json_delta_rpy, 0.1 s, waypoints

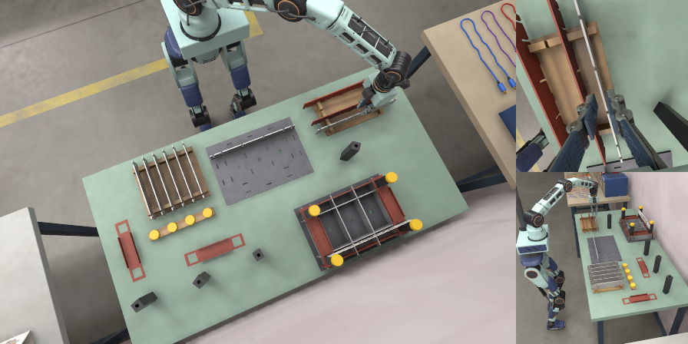R 526 453 942, 0 0 -100, 100 0 0, 18. Base. Camera 824 -124 2031, -20 10 -98, 38 92 2

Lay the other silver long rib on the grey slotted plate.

{"arm": {"position": {"x": 0.0, "y": 0.0, "z": -56.0}}, "base": {"forward": 0.3, "left": -0.2, "turn_left": 0.0}}
